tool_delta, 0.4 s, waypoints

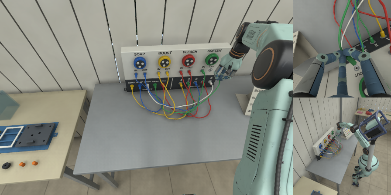R 411 478 565, -1 100 9, -51 -8 86, 0, tips 0 -5 146, 11 4 146, -5 4 147. Base. Head -6 49. Camera 676, 0 75 66, 100 0 0

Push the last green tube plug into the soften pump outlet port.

R474529535499498506514t500517490i478489485m522487482 B500499500
